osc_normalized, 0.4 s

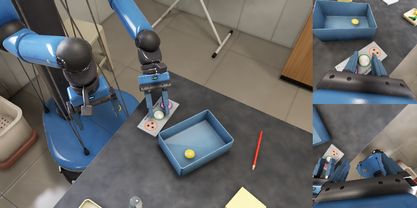R 441 -223 911, 9 0 -100, -51 -86 -5, 94. L 529 -59 829, 56 -50 -66, -66 -75 0, 40. Camera 834 -479 1543, -37 49 -79, 80 60 0

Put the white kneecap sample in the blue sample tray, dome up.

[0.000, 0.000, 0.000, 0.000, 0.000, 0.000, -1.00, 0.002, -0.001, 0.017, 0.000, 0.000, 0.000, 0.52]
